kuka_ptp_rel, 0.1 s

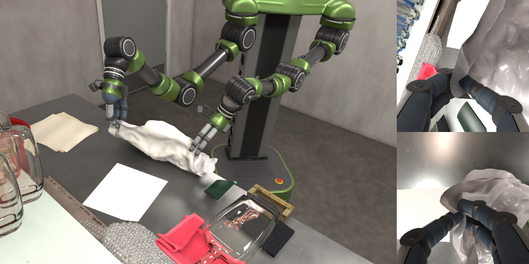R joints 52 56 81 23 -99 162, 531 -705 897, 6 5 -100, -93 36 -4, 0, tips 0 -7 145, 12 2 147, -12 1 147. L joints -49 70 34 15 -83 17, 626 -456 857, 56 -64 -52, -62 9 -78, 0, tips 0 4 146, 12 -4 147, -12 -5 147. Torso joints 335. Camera 1350 -570 1403, -83 13 -55, 11 99 7

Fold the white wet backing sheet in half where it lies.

R: PTP_REL {A1 -0.06, A2 -0.14, A3 1.42, A4 0.36, A5 0.68, A6 -1.01}
R: GRIP(0.3)
L: PTP_REL {A1 -0.25, A2 -1.14, A3 1.93, A4 -0.59, A5 1.32, A6 0.72}
